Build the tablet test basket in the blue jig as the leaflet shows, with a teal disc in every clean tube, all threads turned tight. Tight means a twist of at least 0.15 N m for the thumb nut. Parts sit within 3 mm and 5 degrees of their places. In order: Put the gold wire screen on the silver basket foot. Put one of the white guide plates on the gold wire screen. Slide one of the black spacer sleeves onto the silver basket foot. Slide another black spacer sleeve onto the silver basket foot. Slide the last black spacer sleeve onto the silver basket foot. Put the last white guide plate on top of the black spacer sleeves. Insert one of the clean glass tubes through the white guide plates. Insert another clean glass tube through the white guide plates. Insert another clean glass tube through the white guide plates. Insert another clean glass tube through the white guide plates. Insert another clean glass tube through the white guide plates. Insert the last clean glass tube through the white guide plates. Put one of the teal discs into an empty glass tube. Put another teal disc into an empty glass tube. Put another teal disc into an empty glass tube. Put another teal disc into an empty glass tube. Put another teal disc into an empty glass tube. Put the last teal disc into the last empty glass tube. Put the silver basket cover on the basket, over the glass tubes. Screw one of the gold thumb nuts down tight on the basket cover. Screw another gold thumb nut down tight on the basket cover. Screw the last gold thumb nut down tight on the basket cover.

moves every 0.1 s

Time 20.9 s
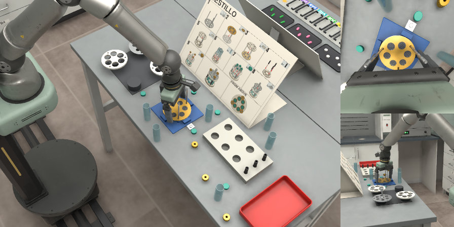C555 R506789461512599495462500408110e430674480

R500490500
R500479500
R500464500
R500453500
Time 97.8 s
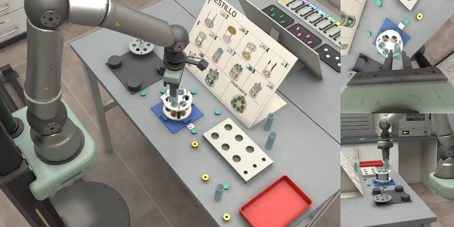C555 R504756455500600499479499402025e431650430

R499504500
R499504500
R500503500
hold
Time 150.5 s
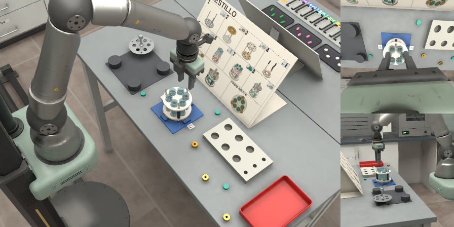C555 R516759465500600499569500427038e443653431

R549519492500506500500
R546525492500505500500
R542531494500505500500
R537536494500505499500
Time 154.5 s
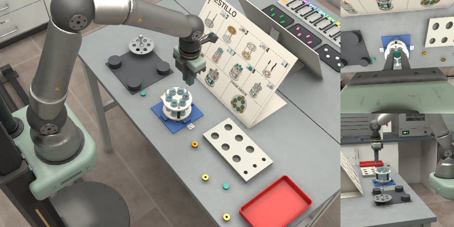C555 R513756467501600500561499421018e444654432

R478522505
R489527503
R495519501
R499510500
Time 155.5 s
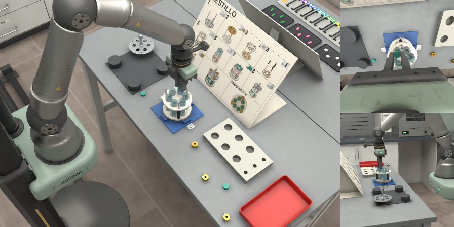C555 R509767468500600499561500421018e445654434

R501505500
R501504500
R500502500
R499501500501500500510
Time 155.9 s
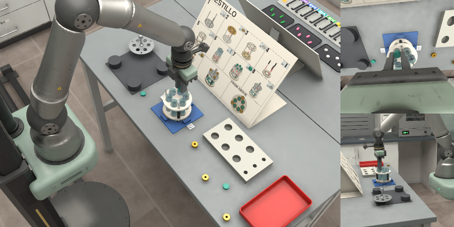C555 R509769468500600499561500421018e446655434

R500500500501500500503
hold
hold
hold
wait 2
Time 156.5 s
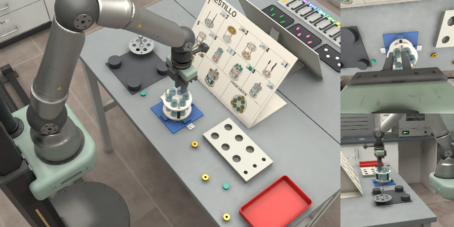C555 R509769468500600500561500421021e446655434

R499491500500499500500
R497482501500498500500
R490477504500492500500
R483479506499486500517
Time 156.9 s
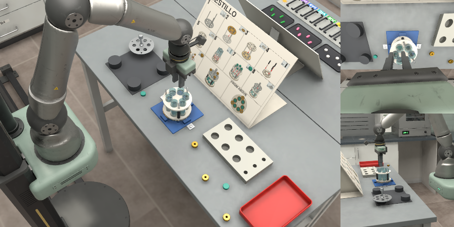C555 R506761469500600500568500427021e441653432

R479488508500483500500
R477498509500482500500
R477505509500482500500
R477507509500482500500
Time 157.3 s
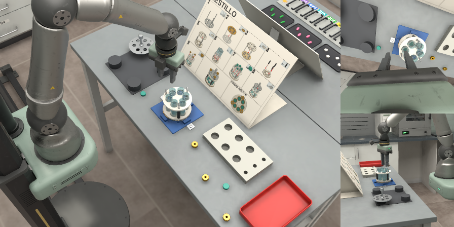C555 R496760473500600500586500448038e434650431

R477510509500482500500
R477512509500482500500
R477515509500482500500
R476518509500481500500
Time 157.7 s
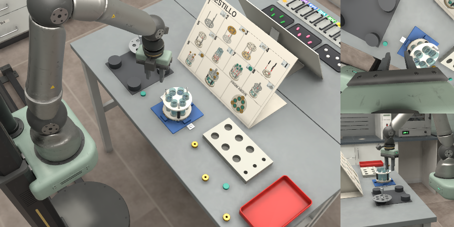C555 R485766477501600500597499474038e432650432

R476522509500482501500
R477527509500482501500
R481535508500485500500
R485540506500488500500
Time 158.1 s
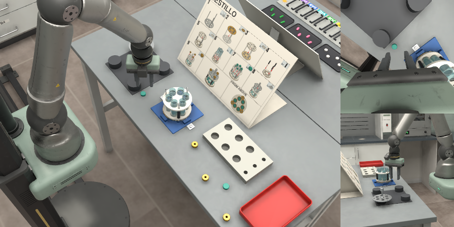C555 R476780481500600500600500499038e436652436

R491533504500493500500
R497522501
R499510500
hold
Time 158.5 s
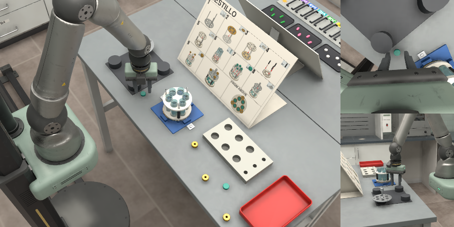C555 R474788481500600500600500503038e443655441

hold
hold
hold
R500504500
R500508500500499500500
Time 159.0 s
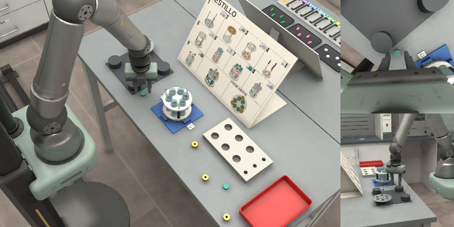C555 R474789481500600500600500503038e444655441

R500508499
R500507500
hold
R500501500
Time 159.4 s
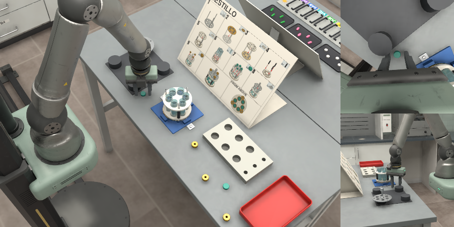C555 R475792481500600500600500504038e446657443

hold
R500500500500500500476
hold
hold
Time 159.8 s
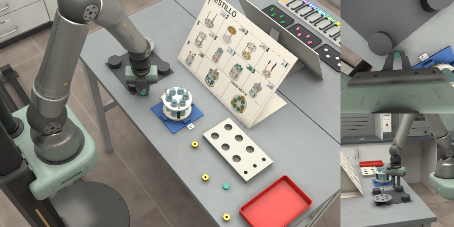C555 R474792481500600500600500504018e446657443

hold
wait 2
R500492500
R502482498
R506471494
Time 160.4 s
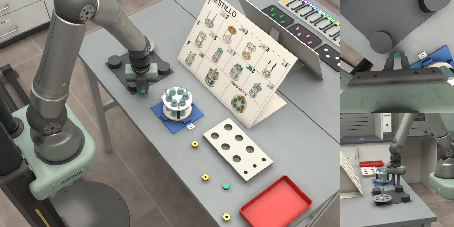C555 R475788481500600500600500504018e443655440

R512464490
R517460486
R521460482
R524462480
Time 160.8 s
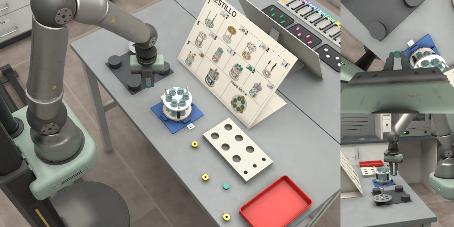C555 R482771475500600500600500504018e433650431

R526464479500499500500
R528469476
R529477475
R525500479
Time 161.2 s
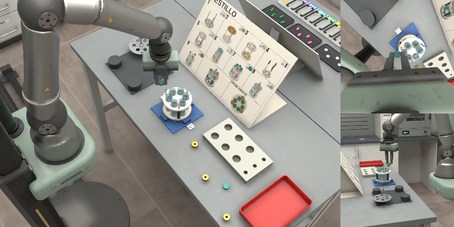C555 R494757464500600500600500505018e429649427

R518522485
R510526492
R503519498
R499510500
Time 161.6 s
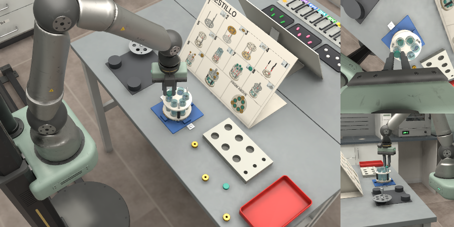C555 R499766460500600500600500505018e437651428

R499503500500499500500
hold
hold
hold
R500502500
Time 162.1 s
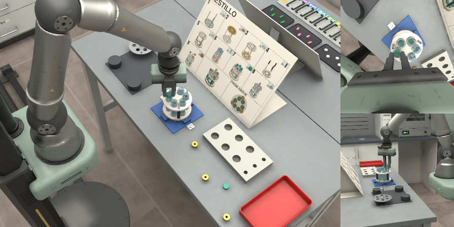C555 R499767460500600500600500506018e437651428

R501504499
R500505499
R500504500
hold
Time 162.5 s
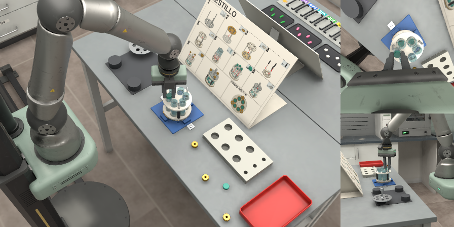C555 R499769460500600500600500506018e438651428

R500500500500500500510
R500500500500500500503
hold
hold
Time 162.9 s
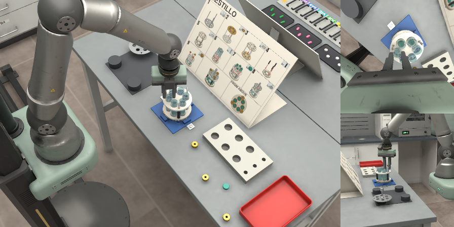C555 R499769460500600500600500506021e438651428

hold
hold
R500491499
R502481496500501500500
R508473486500504500500
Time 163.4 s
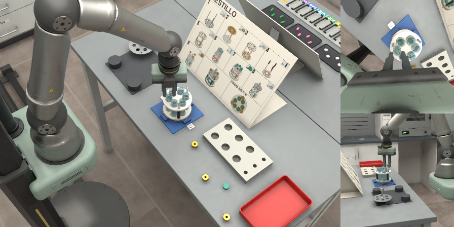C555 R499764459500600500600500505021e436650427

R516471475500507500517
R523481464500509500500
R527495457500510500500
R529506455500511500500
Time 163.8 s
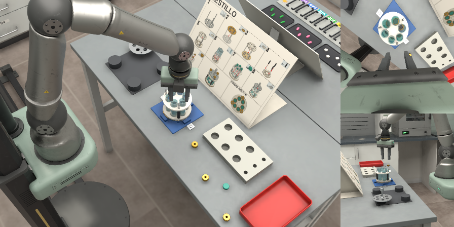C555 R509756445500600500600500492038e435650424

R528511456500511500500
R528514456500511500500
R528516456500511500500e527511486
R527518457499511500500
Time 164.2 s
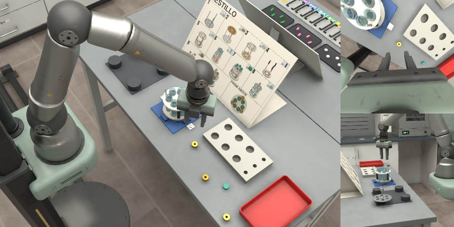C555 R522762425499600501597501475038e446654419

R527518457499511499500
R527519458500510499500
R527520457500510500500
R527522459500510500500
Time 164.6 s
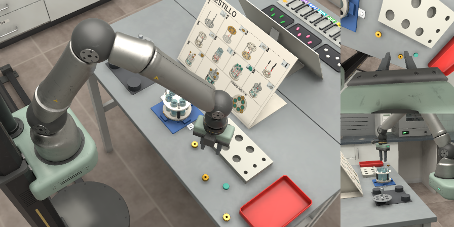C555 R534771406499600500592501460038e460661412

R525524460500510499500
R523528463499509499500
R520530469499508500500
R513526481500505500500
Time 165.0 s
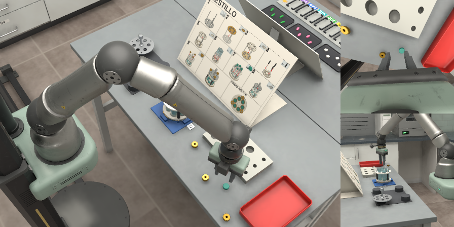C555 R544783390499600500585501447038e473672406

R505519491500502499500
R501510498
hold
hold
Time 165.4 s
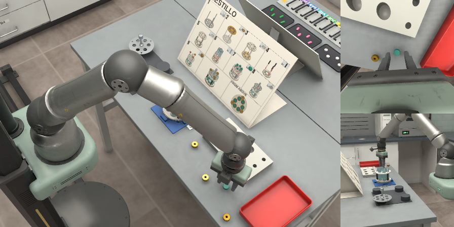C555 R546788387500600500584500446038e475675404

hold
R500504501
R500507501
R500508500
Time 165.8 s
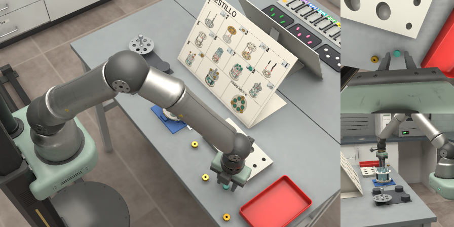C555 R546790388500600500584500446038e476676404

R499507500
hold
R500501500
R500500500500500500476
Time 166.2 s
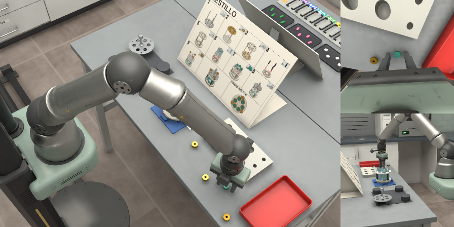C555 R545792388500600500584500446038e477676404

hold
R500500500
hold
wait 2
R499491502
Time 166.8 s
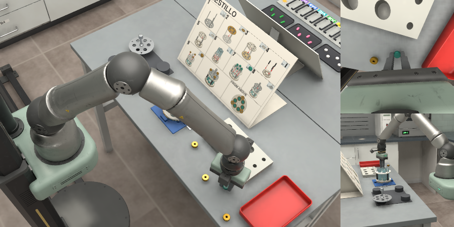C555 R545791388500600500584500446018e477676404

R498482505
R493474517
R487471530
R483473539
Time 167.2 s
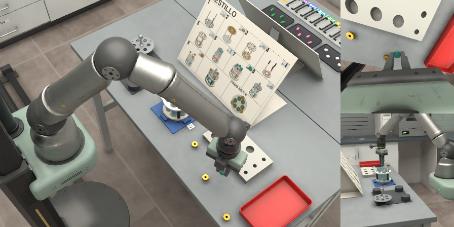C555 R541780397501600500584499446018e470669408

R482477544
R481479546
R480479546
R481479545
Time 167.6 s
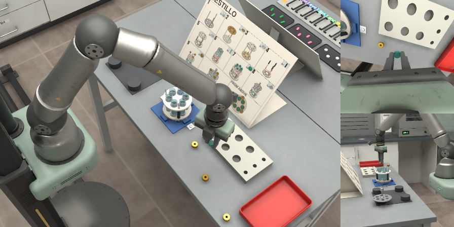C555 R533770417500600500584500446018e459661417

R481480545
R481479546
R481479546500499500500
R481480545
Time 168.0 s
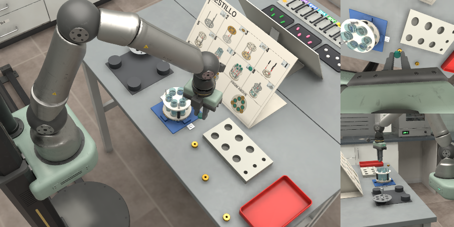C555 R524761438501600500585499447018e449655424

R481480545
R481482546
R481488545
R485509536
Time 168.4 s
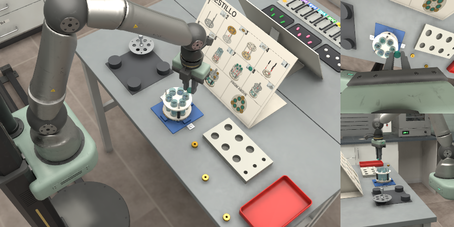C555 R515755458501600500585499447018e441652429

R490529524
R495531513
R498521504
R500510500
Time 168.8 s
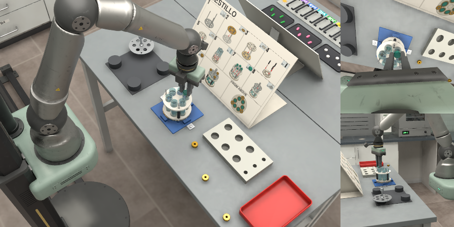C555 R513766462500600500585500447018e446655432

R501503500
hold
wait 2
R500502500
R500504500
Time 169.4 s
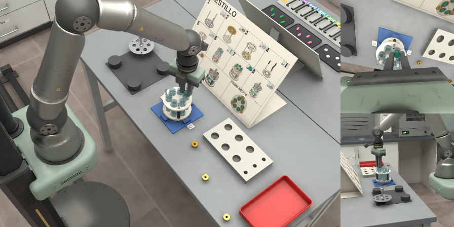C555 R514767462500600500585500447018e447655432

R499505500
R499504499
R500502500
R501501500500499500510
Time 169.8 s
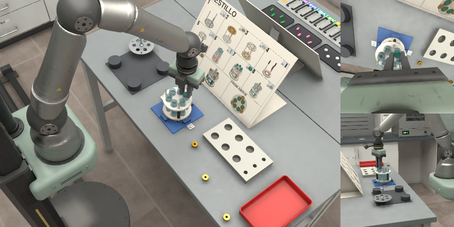C555 R513769462500600500585500447018e447655433

R500500500500499500503
hold
hold
hold
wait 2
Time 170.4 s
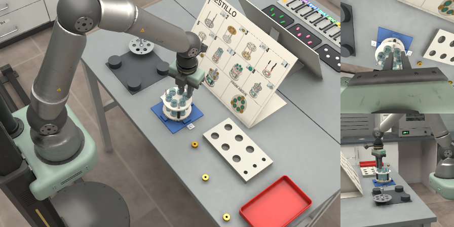C555 R513769462500600500585500447021e447655432

R500491501
R499483502500498501500
R496481504499492501500
R495483507497486501515
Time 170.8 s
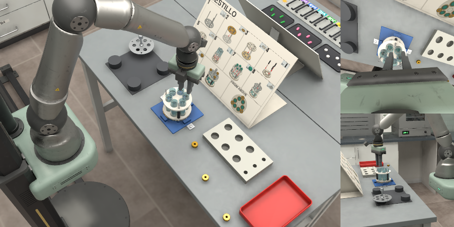C555 R513763463499600499588500452021e444654432

R493488510497484501500
R493495511497483502500
R493500510496483501500
R493502510496483501500
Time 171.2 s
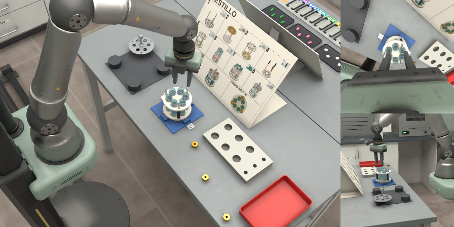C555 R510760467499600494597500476036e443654433

R493501510497482501500
R494500510497483500500
R493497510497484500500
R494494509497485500500
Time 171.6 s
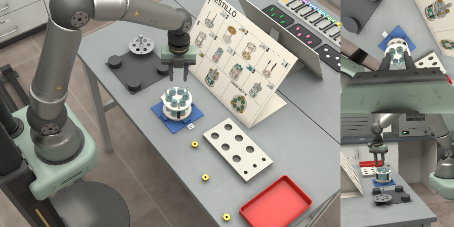C555 R506759472500599488600500503036e443654435

R496491506498489500500
R498489504499494500500
R499492502499497500500
hold
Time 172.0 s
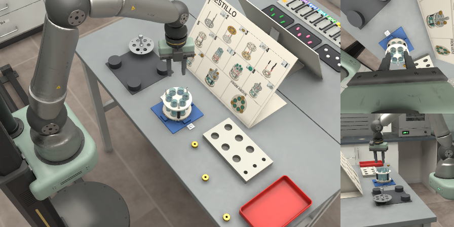C555 R505756474502599486599500514036e441653435

hold
hold
R497495505501502500500
R492490514501505500500
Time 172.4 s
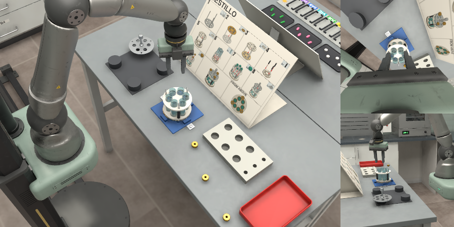C555 R504754476502599487599500512036e440653435

R485490528502509500500
R479494540502512500500
R475499546502514500500
R473502549503515500500
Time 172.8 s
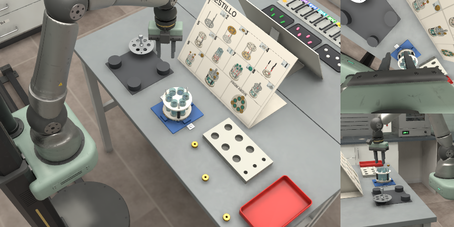C555 R494752494500599490600499493036e439653439

R474504548504515500500
R474505548504515500500
R474507549503515500500
R474509549503515499500
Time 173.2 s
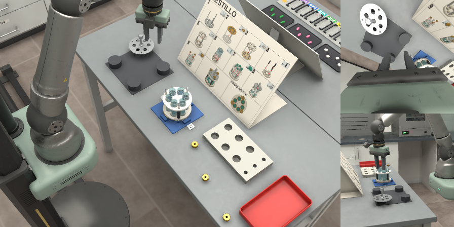C555 R483755515498600495595500470036e440656448

R475511547503515499500
R476514545503514499500
R478521542503513499500
R481526536503511499500
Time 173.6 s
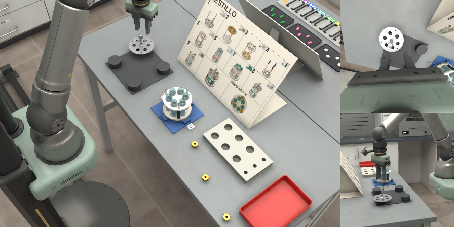C555 R472763535499600499587500451036e441661460

R489524522502506499500
R496519509501502499500
R499510502
R500503500
